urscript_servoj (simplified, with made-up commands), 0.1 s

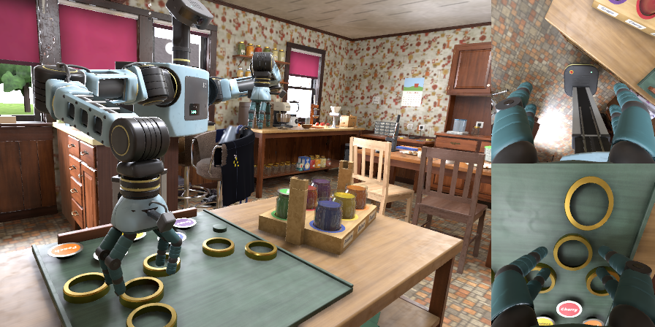R joints 107 104 -118 83 -93 78 -80, 304 -635 55, 0 0 -100, -50 -86 0, 71, tips 18 -44 131, 19 44 131, -19 44 131, -19 -44 131. L joints 104 43 -80 129 -70 99 -2, 320 102 259, 0 0 -100, 0 -100 0, 112, tips 19 66 131, 19 -66 131, -19 -66 131, -19 66 131. Torso joints 740. Base. Camera 587 -1066 340, -25 95 -19, 96 27 5
right: servoj([1.8659, 1.8172, -2.0671, 1.4497, -1.6153, 1.3552, -1.3878])
right: rq_move(92)
right: set_thumb([0.018, -0.044, 0.131])
right: set_index([0.019, 0.044, 0.131])
right: set_middle([-0.019, 0.044, 0.131])
right: set_ring([-0.019, -0.044, 0.131])
left: servoj([1.8069, 0.7471, -1.3935, 2.2485, -1.2209, 1.7194, -0.0277])
left: rq_move(0)
left: set_thumb([0.019, 0.066, 0.131])
left: set_index([0.019, -0.066, 0.131])
left: set_middle([-0.019, -0.066, 0.131])
left: set_ring([-0.019, 0.066, 0.131])
set_torso([0.740])
set_base([0.000, 0.000, 0.0000])

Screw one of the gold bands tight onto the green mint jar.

right: servoj([1.8627, 1.8128, -2.0759, 1.4472, -1.6146, 1.3426, -1.3850])
right: rq_move(91)
right: set_ring([-0.019, -0.045, 0.131])
left: servoj([1.8071, 0.7455, -1.3938, 2.2472, -1.2208, 1.7196, -0.0274])
